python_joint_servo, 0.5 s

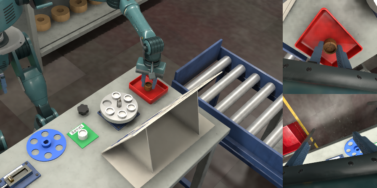R joints 79 36 -63 114 -90 112 -104, 394 -134 170, 0 0 -100, 0 100 0, 110. L joints 81 58 -88 67 -92 84 -39, 523 458 35, -1 0 -100, -74 -67 1, 33. Torso joints 391. Base. Camera 1363 -247 1151, -53 43 -73, 56 83 7
right.servo_j([1.379, 0.636, -1.099, 1.996, -1.569, 1.958, -1.818])
right.gripper.move(0.110)
left.servo_j([1.416, 1.017, -1.531, 1.165, -1.607, 1.463, -0.686])
left.gripper.move(0.033)
torso.move(0.391)
base.move(0.000, 0.000, 0.000)

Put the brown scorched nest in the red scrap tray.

right.servo_j([1.377, 0.635, -1.101, 1.995, -1.571, 1.957, -1.818])
left.servo_j([1.411, 1.011, -1.554, 1.154, -1.598, 1.436, -0.690])
left.gripper.move(0.021)
torso.move(0.392)
